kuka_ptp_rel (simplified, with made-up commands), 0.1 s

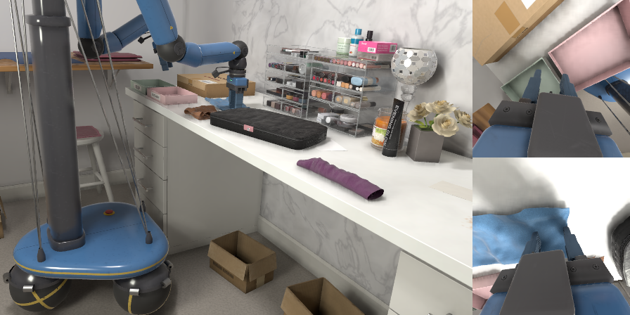R joints -13 19 75 0 -94 20, 541 -110 766, 0 0 -100, -12 -99 0, 48. L joints 12 -9 129 3 -105 -56, 406 273 880, 26 0 -97, -68 -71 -18, 40. Torso joints 672. Base. Camera -353 -1533 1126, 51 80 -32, 85 -52 6

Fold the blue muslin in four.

R: PTP_REL {A1 0.00, A2 0.03, A3 -0.22, A4 0.01, A5 0.19, A6 -0.01}
